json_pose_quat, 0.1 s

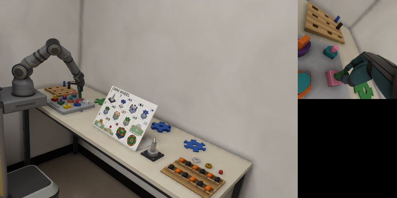R 499 -26 878, 6 3 -100, 74 67 7, 3, tips 15 27 105, 15 48 106, 5 38 53. Base. Camera -680 -1651 1597, 74 58 -33, 65 -75 13
{"arm": {"position": [0.499, -0.026, 0.878], "rotation": [0.023, 0.407, 0.913, 0.026], "gripper": 0.003, "thumb": [0.015, 0.027, 0.105], "index": [0.015, 0.048, 0.106], "middle": [0.005, 0.038, 0.053]}, "base": [0.000, 0.000, 0.000]}

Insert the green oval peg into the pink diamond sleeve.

{"arm": {"position": [0.499, -0.026, 0.874], "rotation": [0.020, 0.408, 0.912, 0.026], "gripper": 0.000, "thumb": [0.017, 0.043, 0.099], "index": [0.016, 0.032, 0.099], "middle": [0.006, 0.037, 0.054]}}
